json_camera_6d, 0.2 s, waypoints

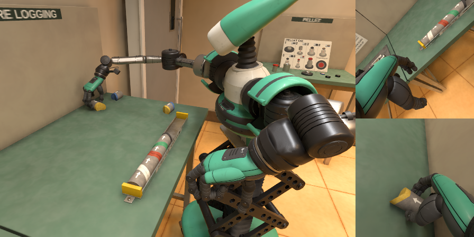R -422 -76 1106, -3 89 46, -60 35 -72, 41, tips 15 19 124, 23 75 125, 6 75 125, -10 40 61, -21 40 55. L 80 152 408, -4 89 46, 89 23 -38, 68, tips 15 -5 125, 24 -88 126, 6 -89 125, -10 -40 66, -22 -39 59. Base. Camera 478, 4 -89 -45
{"right": {"position": [-0.422, -0.076, 1.106], "rotation": [0.801, 0.299, -0.519, -0.598, 0.350, -0.721], "gripper": 0.041, "thumb": [0.015, 0.019, 0.124], "index": [0.023, 0.075, 0.125], "middle": [0.006, 0.075, 0.125], "ring": [-0.010, 0.040, 0.061], "little": [-0.021, 0.040, 0.055]}, "left": {"position": [0.080, 0.152, 0.408], "rotation": [0.447, -0.395, 0.803, 0.894, 0.232, -0.384], "gripper": 0.068, "thumb": [0.015, -0.005, 0.125], "index": [0.024, -0.088, 0.126], "middle": [0.006, -0.089, 0.125], "ring": [-0.010, -0.040, 0.066], "little": [-0.022, -0.039, 0.059]}, "base": [0.000, 0.000, 0.000]}

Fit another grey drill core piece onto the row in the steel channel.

{"right": {"position": [-0.421, -0.105, 1.091], "rotation": [0.801, 0.292, -0.522, -0.597, 0.342, -0.725], "gripper": 0.026, "thumb": [0.017, 0.047, 0.116], "index": [0.022, 0.060, 0.122], "middle": [0.005, 0.061, 0.121], "ring": [-0.010, 0.041, 0.058], "little": [-0.021, 0.040, 0.054]}, "left": {"position": [0.081, 0.151, 0.408], "rotation": [0.447, -0.394, 0.803, 0.894, 0.233, -0.383], "gripper": 0.068, "thumb": [0.015, -0.005, 0.124], "index": [0.024, -0.088, 0.126], "middle": [0.006, -0.088, 0.125], "ring": [-0.010, -0.040, 0.066], "little": [-0.021, -0.039, 0.059]}, "base": [0.000, 0.000, 0.000]}
